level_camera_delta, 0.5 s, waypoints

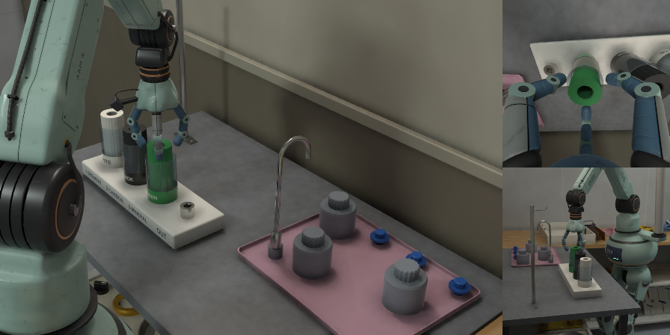R -189 663 1282, 0 100 -2, -10 2 100, 68, tips 0 -42 146, 36 21 146, -36 21 146. Base. Camera 1647, 0 49 87, 100 0 0

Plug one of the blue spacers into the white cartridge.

R581467522500518500489t500505501i496498501m504498501 B500500500
